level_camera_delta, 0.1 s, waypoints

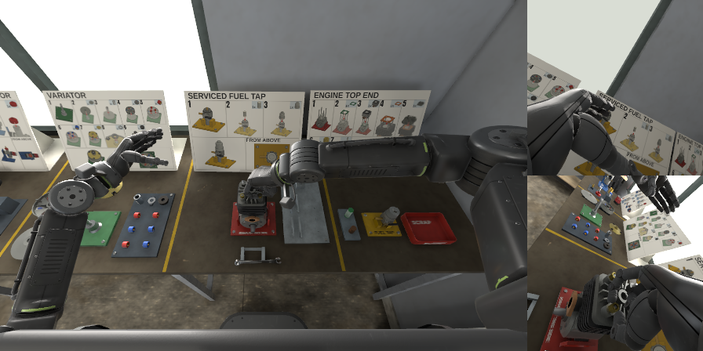R -8 495 303, 0 100 0, -91 0 42, 0, tips 6 31 89, 23 47 91, 5 38 58, -8 35 53, -18 34 47. L -255 378 376, 90 22 38, 35 17 -92, 81, tips 13 10 103, 18 -89 104, 3 -89 105, -11 -90 102, -24 -88 86. Base. Head 0 53. Camera 677, 0 80 60, 100 0 0

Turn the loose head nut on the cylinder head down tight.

R500499500500501499500t508506498i496493498m500500499r500500499l500500500 L500500500500500500500 B500500500 E499500
